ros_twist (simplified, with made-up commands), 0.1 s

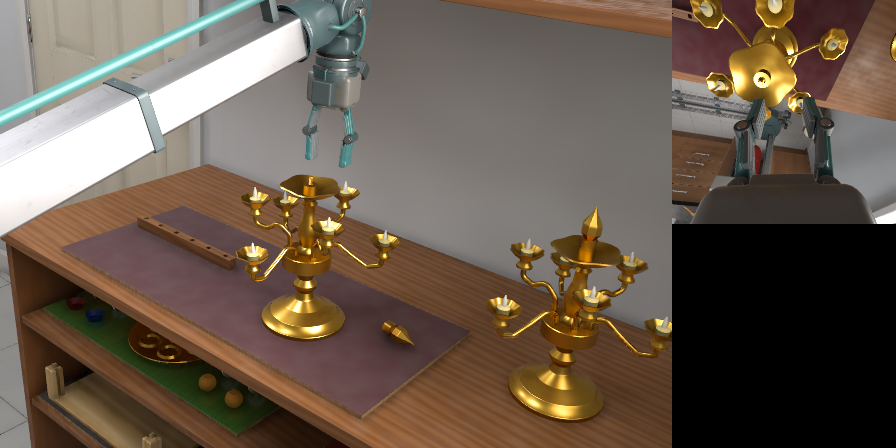R 940 -69 334, 1 2 -100, 26 -97 -2, 46. Base. Camera 54 -784 721, 72 56 -41, 64 -77 7

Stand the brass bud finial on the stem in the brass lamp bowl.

twist: {linear: {x: 0.021, y: -0.211, z: -0.169}, angular: {x: 0.33, y: -0.11, z: 0.82}}
gripper: {position: 0.046}
cmd_vel: {linear: {x: 0.000, y: 0.000}, angular: {z: 0.00}}
